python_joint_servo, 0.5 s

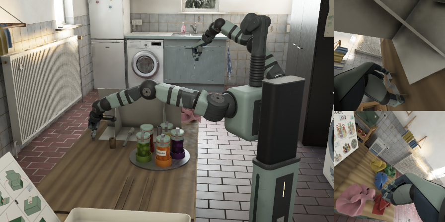R joints 139 2 57 41 63 -49 -68, 594 -48 375, 0 0 -100, 83 55 0, 0, tips 13 35 104, 20 42 105, 5 42 106, -8 35 51. L joints 114 43 -17 46 -27 -27 -44, 586 598 39, 5 24 -97, -97 22 0, 40, tips 11 -3 105, 13 -75 105, 5 -37 52, -8 -36 47. Torso joints 634. Base. Camera -1068 1105 720, 82 -47 -31, -50 -87 0
right.servo_j([2.429, 0.027, 0.996, 0.723, 1.102, -0.858, -1.184])
right.gripper.move(0.000)
right.move_thumb(0.013, 0.035, 0.104)
right.move_index(0.020, 0.042, 0.105)
right.move_middle(0.005, 0.042, 0.106)
right.move_ring(-0.008, 0.035, 0.051)
left.servo_j([1.994, 0.753, -0.293, 0.804, -0.471, -0.464, -0.763])
left.gripper.move(0.040)
left.move_thumb(0.011, -0.003, 0.105)
left.move_index(0.013, -0.075, 0.105)
left.move_middle(0.005, -0.037, 0.052)
left.move_ring(-0.008, -0.036, 0.047)
torso.move(0.634)
base.move(0.000, 0.000, 0.000)

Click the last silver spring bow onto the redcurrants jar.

right.servo_j([2.428, 0.031, 1.004, 0.729, 1.107, -0.850, -1.186])
right.move_thumb(0.013, 0.039, 0.103)
right.move_index(0.019, 0.040, 0.105)
right.move_middle(0.005, 0.040, 0.105)
left.servo_j([1.926, 0.685, -0.544, 0.708, -0.732, -0.375, -0.465])
left.gripper.move(0.025)
left.move_thumb(0.014, -0.036, 0.100)
left.move_index(0.016, -0.042, 0.099)
torso.move(0.635)
